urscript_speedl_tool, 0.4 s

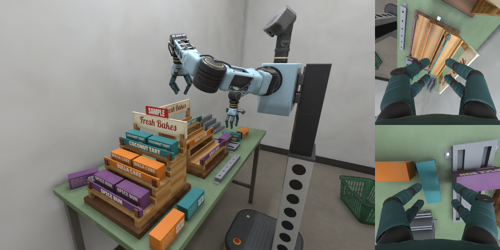R 329 433 1326, -2 100 0, -63 -1 -78, 57, tips 19 -37 131, 19 37 131, -19 37 131, -19 -37 131. L -29 124 940, 5 97 24, -98 0 19, 28, tips 19 22 131, 19 -22 131, -19 -22 131, -19 22 131. Base. Camera 532, 0 31 95, 100 0 0

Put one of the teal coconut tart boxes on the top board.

speedl(in_tool([-0.004, -0.019, 0.025, -0.01, 0.02, -0.15]), a=5) # right
rq_move(124) # right
set_thumb([0.000, 0.000, 0.000]) # right
set_index([0.000, 0.000, 0.000]) # right
set_middle([0.000, 0.000, 0.000]) # right
set_ring([0.000, 0.000, 0.000]) # right
speedl(in_tool([0.000, 0.000, 0.000, 0.00, 0.00, 0.00]), a=5) # left
rq_move(193) # left
set_thumb([0.000, 0.000, 0.000]) # left
set_index([0.000, 0.000, 0.000]) # left
set_middle([0.000, 0.000, 0.000]) # left
set_ring([0.000, 0.000, 0.000]) # left
set_base([0.000, 0.000, 0.000])
